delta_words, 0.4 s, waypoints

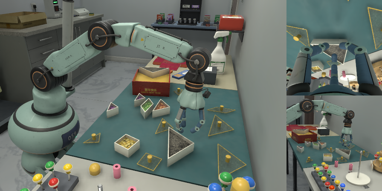R 155 461 674, -10 99 -7, 16 -6 -99, 32, tips 0 -24 146, 21 12 147, -20 12 147. Base. Camera 537, 0 44 90, 100 0 0

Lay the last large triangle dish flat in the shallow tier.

R right 1 down 8 near 5 tipaway 0 open 1t500500500i500500500m500500500 B500500500
